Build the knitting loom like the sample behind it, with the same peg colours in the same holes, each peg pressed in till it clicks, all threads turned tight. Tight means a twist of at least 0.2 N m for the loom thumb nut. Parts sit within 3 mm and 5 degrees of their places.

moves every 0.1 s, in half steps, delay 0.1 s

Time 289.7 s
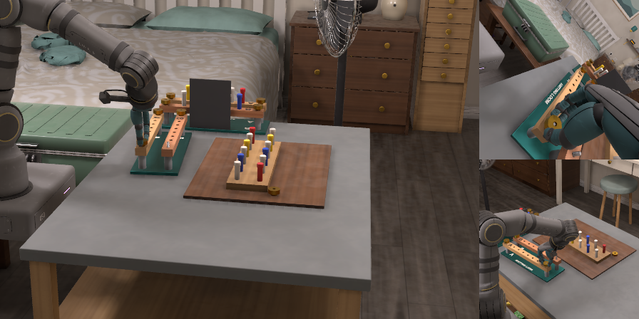C520 R446647680501600499505500600018t513524604i518554605m503555605e379571673

R503498499502600501500
R503498499500598500500
R504498497499598497500
R502498496499598497500
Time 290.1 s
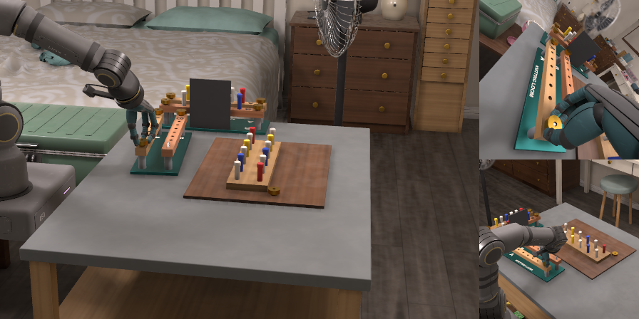C520 R446647680500600500558500581018t513524604i518554606m503555605e363571656

R502498496501600498500
R502498496500600500500
R502498496500600500500
R502500496500600500500
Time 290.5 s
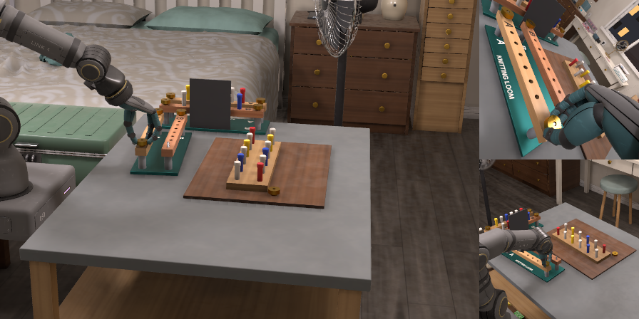C520 R446646680500600500593500538018t513524604i518554606m503555606e351572658

R502500496500600500500
R502500496500600500500
R501500494500600500500t500514496i499488496
R501500494499600502500
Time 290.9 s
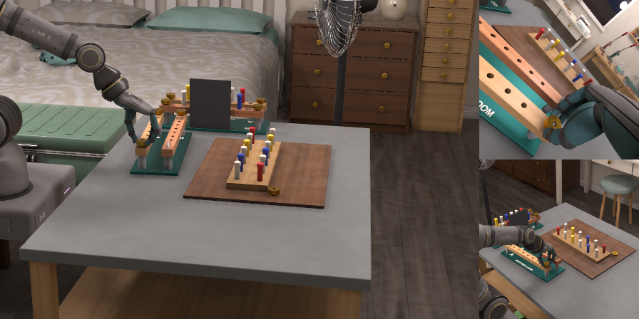C520 R446646680501600501598499483018t514524604i518554606m503555606e346572673

R501500494499600502500
R500500496499600502500
R500500496500602500500
R498500495500602500500e573494525
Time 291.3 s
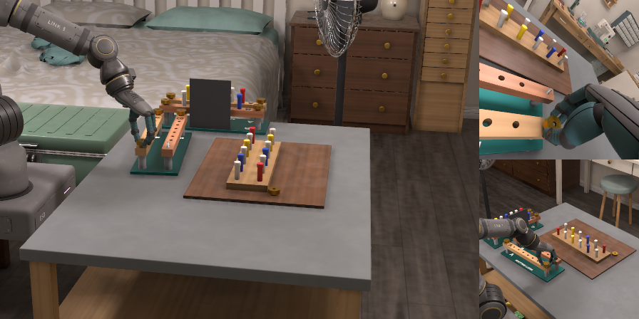C520 R447647680501600500574500433018t513524604i518554606m503554605e350573685

R498498495500600500500
R498498495499596502500t499515495m501495498e589492497
R498496495501594503500
R498496495502592501500
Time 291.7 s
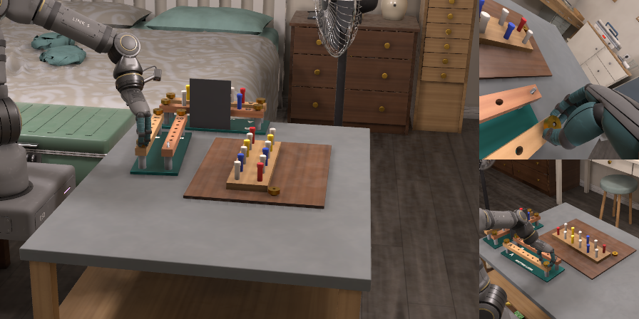C520 R447647680501600499528499404018t513523604i518553606m503554605e363572688

R497496496502592501500
R496498498502594501500
R498498499503590504500
R498498499503584504500
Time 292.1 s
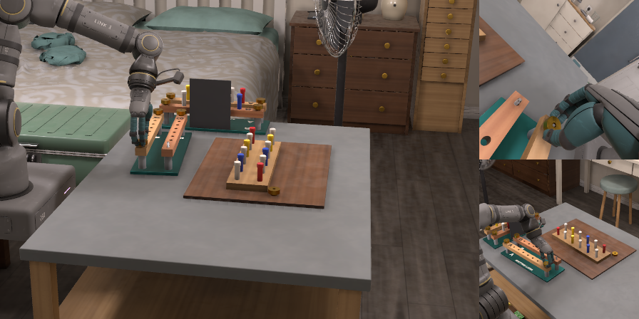C520 R447647679502600499476500403018t512523604i518553605m504554605e373576697

R498498499503562504500
R498498499502536501500
R498498499502516501500
hold
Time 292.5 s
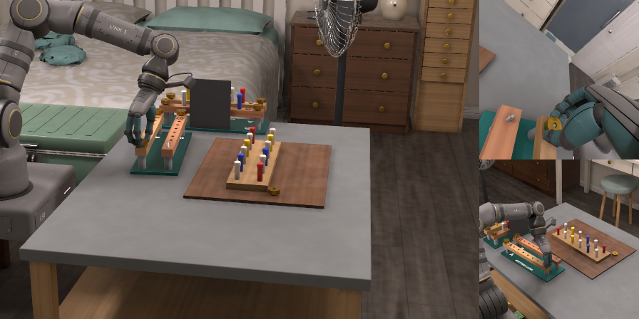C520 R447647679501600499446500416018t512523604i518553605m504554605e382582705

hold
hold
R497498501502484501500t501512497i499494498m500497499e489488486
R498498499502464501500t500503499i500498499m500499499
R498498499502426501500t500499500i500501500m500501500
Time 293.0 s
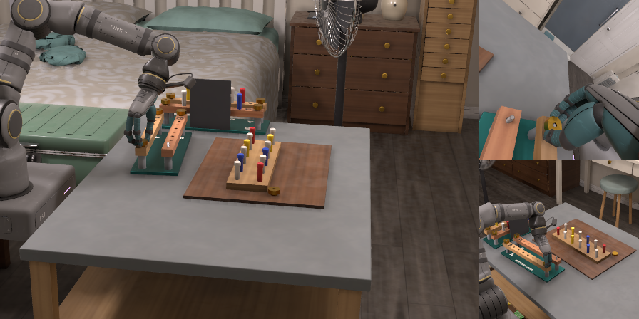C520 R447647679501600499446500416018t511523604i518553605m504554605e382582705

R498496499500396500500t499499500i500501500m500502500e427444417
R498496499499382502500t499499500i500502500m500503500
R497502501499386502500t499498500i500503500m500503500e429456405
R500506500500392504500t499498499i500503500m500503500e420482454
